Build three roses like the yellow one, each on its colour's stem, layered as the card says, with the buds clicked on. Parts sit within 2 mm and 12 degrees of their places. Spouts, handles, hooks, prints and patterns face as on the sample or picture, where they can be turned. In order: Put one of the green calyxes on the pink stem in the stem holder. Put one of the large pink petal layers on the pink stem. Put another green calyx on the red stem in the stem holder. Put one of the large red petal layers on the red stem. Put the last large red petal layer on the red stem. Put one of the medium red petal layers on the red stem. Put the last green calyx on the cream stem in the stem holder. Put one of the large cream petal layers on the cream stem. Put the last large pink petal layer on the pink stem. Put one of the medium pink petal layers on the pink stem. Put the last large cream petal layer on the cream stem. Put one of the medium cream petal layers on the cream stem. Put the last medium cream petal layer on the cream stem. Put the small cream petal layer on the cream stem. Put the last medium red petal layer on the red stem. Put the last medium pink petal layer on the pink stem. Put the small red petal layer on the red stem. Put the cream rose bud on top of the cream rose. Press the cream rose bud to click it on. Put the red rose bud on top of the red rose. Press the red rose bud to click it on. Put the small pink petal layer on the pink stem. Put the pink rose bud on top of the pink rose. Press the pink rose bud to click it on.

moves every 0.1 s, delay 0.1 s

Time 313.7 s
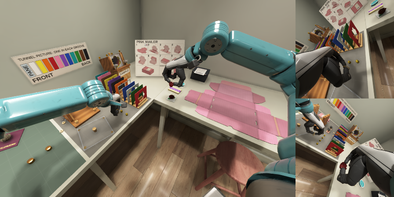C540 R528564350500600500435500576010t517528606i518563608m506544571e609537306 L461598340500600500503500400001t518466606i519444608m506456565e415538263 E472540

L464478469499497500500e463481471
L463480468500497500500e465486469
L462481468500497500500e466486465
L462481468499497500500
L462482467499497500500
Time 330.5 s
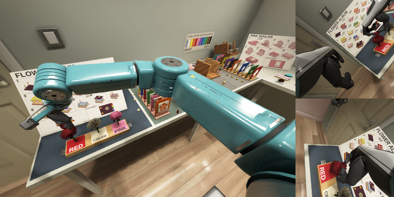C540 R424583308505600498409506540010t517528606i518563608m506544571e516537317 L384564274500600500526500403024t516481606i517426608m506457574e376533181 E472540

hold
hold
hold
hold
hold
R501507500
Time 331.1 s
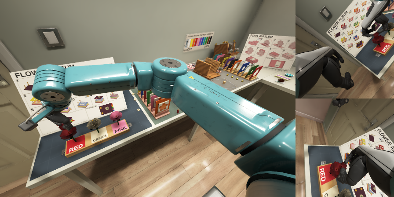C540 R424583307505600498408505540010t517528606i518563608m506544571e515537316 L384564274500600500526500403024t516481606i517426608m506457574e376533180 E472540

R501512500500500501500
R501513499
R500511500501500501500
R499508501
R499505502
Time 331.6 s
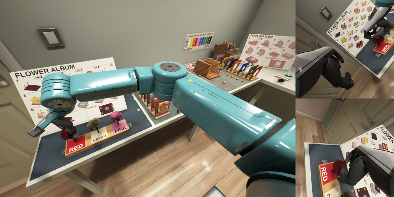C540 R424589307503600499408504540010t517528606i518563608m506544571e516540317 L384564274500600500526500403024t516481606i517426608m506457574e376533181 E472540

R499504501
R500505500
R500505499
R500504499
R500502500
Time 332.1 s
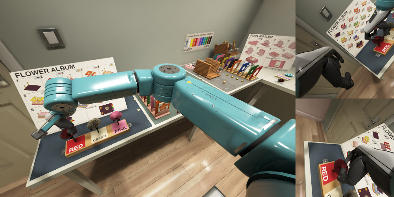C540 R424591308503600499408504540010t517528606i518563608m506544571e516542317 L384564274500600500526500403024t516481606i517426608m506457574e376533180 E472540

hold
hold
hold
hold
hold
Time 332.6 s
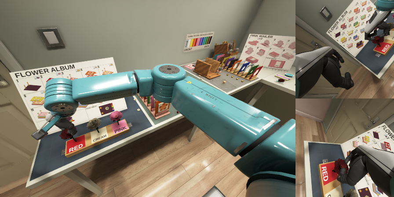C540 R424591308503600499408504540010t517528606i518563608m506544571e516542317 L384564274500600500526500403024t516481606i517426608m506457574e376533181 E472540

hold
hold
Ri500499500
Ri500499500
Rt500499500i500501500
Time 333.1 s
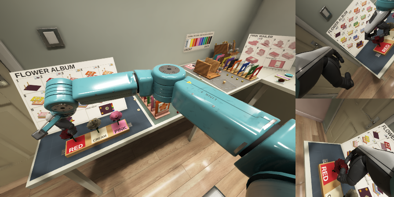C540 R424591308503600499408504540010t517528606i518563608m506544571e516542317 L384564274500600500526500403024t516481606i517426608m506457574e376533181 E472540

Rt500498500i500502500
Rt500496501i500503500
Rt499496501i499504500
R500500500t499492501i498510500m500500501
Rt499492500i498510500m500500502
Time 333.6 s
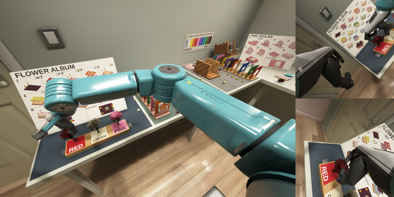C540 R424591308503600499408504540014t517525606i518565607m506544571e516542317 L384564274500600500526500403024t516481606i517426608m506457574e376533181 E472540

Ri499509500m500500503
Rt500501500i500502500
Ri500498500m500500502
R500499500
R500498500
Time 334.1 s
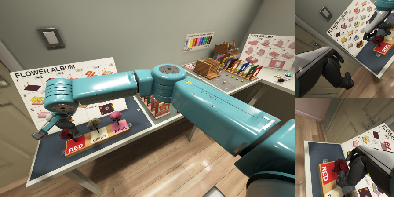C540 R424591308503600499408504540023t516521607i517573607m506543574e516542317 L384564274500600500526500403024t516481606i517426608m506457574e376533180 E472540

R500496500
R500494500
R500492500
R500490500
R500487500
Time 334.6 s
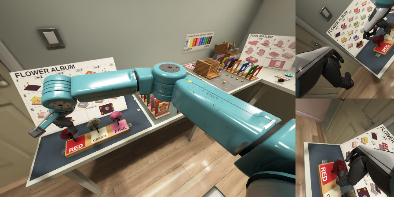C540 R424588308503600499408504540021t516521607i517572607m506543574e516541317 L384564274500600500526500403024t516481606i517426608m506457574e376533180 E472540

R504486501
R510485504500501501500
R523485509500503501500e521489511
R537485515500505500500e534488516
R546487518500507500500e542491518
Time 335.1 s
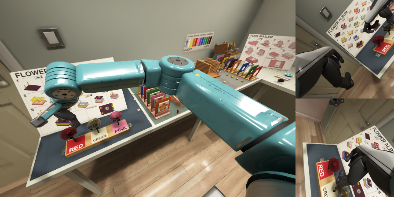C540 R431581310502600499409502542021t516521607i517572607m506543574e521537319 L384565274500600500526500403024t516481606i517426608m506457574e376533181 E472540

R549489519500507500500e545494516
R549490519499506500500e547495513
R550490519499506500500
R550491519500507499500
R550492520500507499500
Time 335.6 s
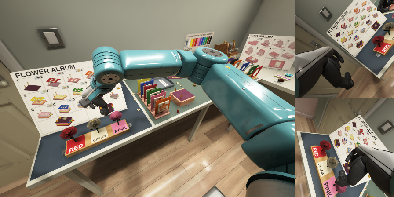C540 R457575320501600498415502553021t516521607i517572607m506543574e545534327 L384564274500600500526500403024t516481606i517426608m506457574e376533181 E472540

R549493519500507500500
R550493519500507500500e549497496
R550494519500507499500
R550495519500506499500
R550496519500506500500
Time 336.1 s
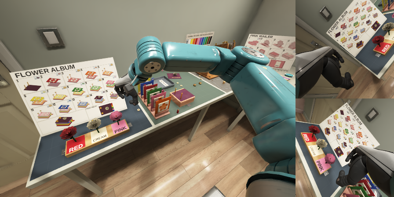C540 R483571331501600499423501563021t516521607i517572607m506543574e571533326 L384564274500600500526500403024t516481606i517426608m506457574e376533180 E472540

R550497519500507500500
R549498520500507500500
R549499520500507499500
R550500519500506499500e540503475
R550502519500506500500e539504472
